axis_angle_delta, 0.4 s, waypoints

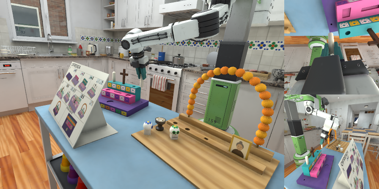R 658 -244 202, -37 -6 -93, 19 -98 -1, 19. Base. Camera 1300 370 375, -69 -65 -30, -70 71 6

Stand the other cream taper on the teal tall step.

position: -1.0 -6.9 0.4; rotation: -0.84 -0.46 0.28 0.3; gripper: 0.0
base: 0.0 0.0 0.0
